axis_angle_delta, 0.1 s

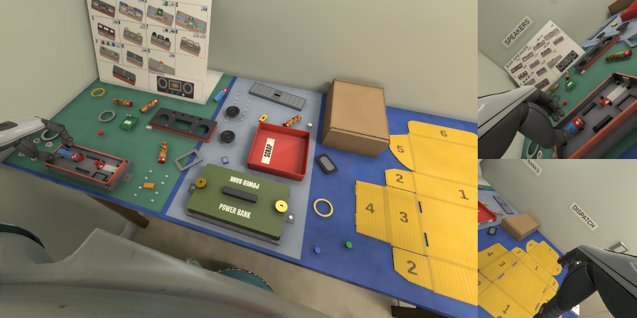R 314 -453 313, 0 0 -100, 100 0 0, 96, tips 15 -12 123, 21 106 124, 4 106 125. L 303 553 54, 19 0 -98, -98 0 -19, 25, tips 15 -26 124, 24 -67 125, 7 -67 125. Base. Head 18 57. Camera 158 22 469, 52 17 -84, 31 -95 0

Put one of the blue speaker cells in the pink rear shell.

right position: 0.0 0.0 0.0
left position: 0.0 0.0 0.9; gripper: 2.5; thumb: 0.0 0.0 0.0; index: 0.0 0.0 0.0; middle: 0.0 0.0 0.0
base: 0.0 0.0 0.0
